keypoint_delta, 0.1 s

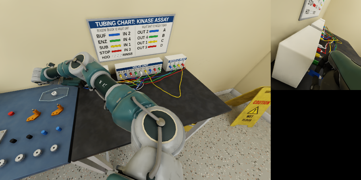R -352 476 500, 19 94 28, 93 -26 24, 1, tips 17 36 106, 19 58 108, 7 45 63, -10 44 55, -22 42 50. Base. Head -72 46. Camera 515, 0 72 69, 100 0 0

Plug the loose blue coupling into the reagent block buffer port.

R499500505506499498498501495t503520488i504481487m500500500r500500500l501500500 B500500500
